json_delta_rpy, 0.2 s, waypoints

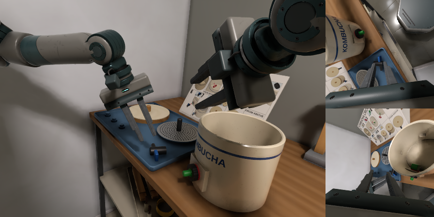R 506 73 251, 37 75 -55, -18 -52 -84, 48. L 475 218 94, 36 -19 -91, -80 45 -40, 29. Base. Camera 174 -165 355, 64 68 -35, 74 -67 6

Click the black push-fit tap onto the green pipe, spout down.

{"right": {"position": {"x": -0.8, "y": 1.2, "z": -0.2}, "rotation": {"roll": 0.5, "pitch": -0.3, "yaw": -0.1}}, "left": {"position": {"x": 31.6, "y": 18.3, "z": -6.0}, "rotation": {"roll": 6.1, "pitch": 11.6, "yaw": 0.1}}}
